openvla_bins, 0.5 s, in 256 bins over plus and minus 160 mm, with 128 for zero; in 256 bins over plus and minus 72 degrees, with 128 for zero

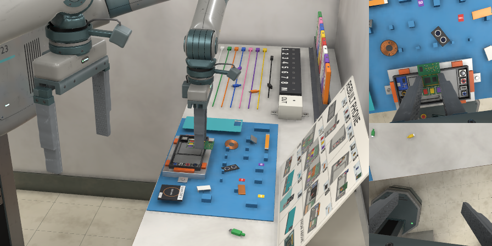R -170 37 961, 0 90 44, -43 40 -81, 128. L 41 45 1522, 1 90 44, -16 44 -89, 32. Base. Camera 768, -1 -90 -44

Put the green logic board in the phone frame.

128 128 128 128 128 128 255 116 140 122 128 128 128 48 128 128 128
